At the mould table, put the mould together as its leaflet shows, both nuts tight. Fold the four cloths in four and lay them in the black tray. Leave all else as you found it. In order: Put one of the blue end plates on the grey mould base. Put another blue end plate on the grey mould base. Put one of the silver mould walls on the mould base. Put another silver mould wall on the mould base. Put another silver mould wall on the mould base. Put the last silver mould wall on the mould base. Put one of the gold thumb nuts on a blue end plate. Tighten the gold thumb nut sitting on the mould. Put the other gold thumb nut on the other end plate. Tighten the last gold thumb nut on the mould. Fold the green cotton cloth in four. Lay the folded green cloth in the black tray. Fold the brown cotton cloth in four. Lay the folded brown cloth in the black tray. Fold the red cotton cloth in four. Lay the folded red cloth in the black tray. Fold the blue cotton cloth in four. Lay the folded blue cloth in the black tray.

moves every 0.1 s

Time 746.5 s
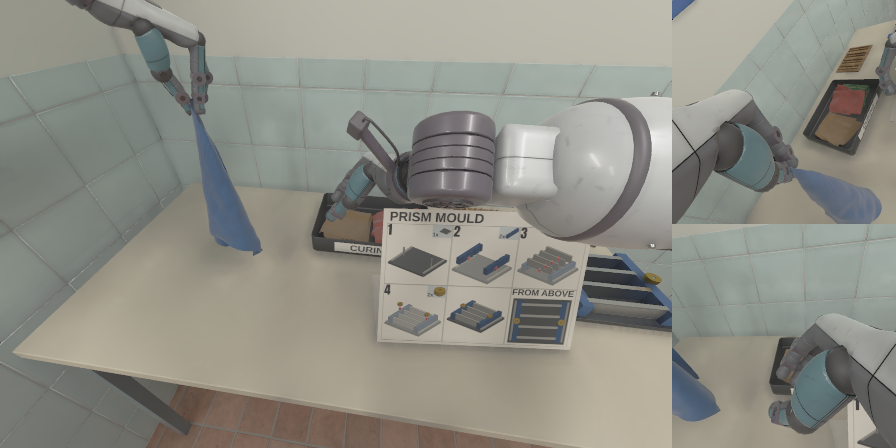C540 R500573350440578518528500596032t521531653i530584654m506584654e638536288 L436534375500600509428507431000t518450653i532440654m506438656e344527280 E506540

R488507508502502507500 L499501499501517501500
R487507509503501507500 L499500499501516501500
R487507509503501507500 L500500499502516502500e502498504
R487507509502502507500 L499501500501516502500
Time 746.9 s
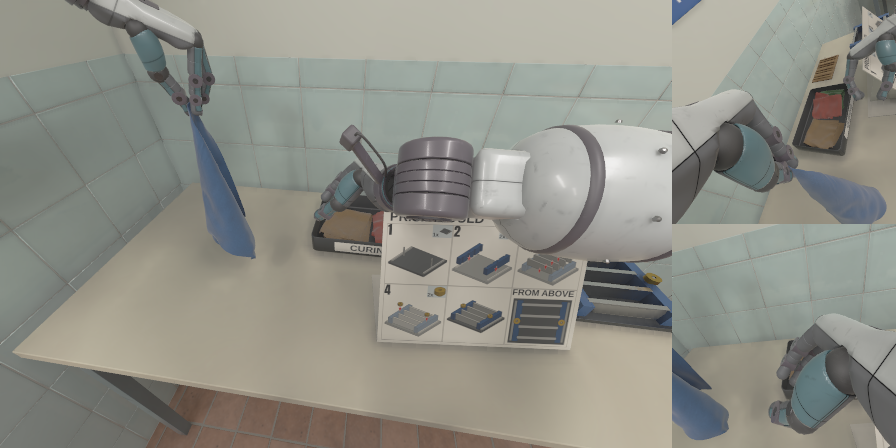C540 R494576354434572521530499595032t521531653i530584654m506584654e635542291 L436535375500599512414506450000t518450653i532441654m506437656e344528281 E506540

R488506508502502508500e494515505 L499501499501517501500
R487507509502502508500 L499501499501517501500
R487507509503502507500 L499501499501517502500
R487508508503502507500 L500501500501516502500
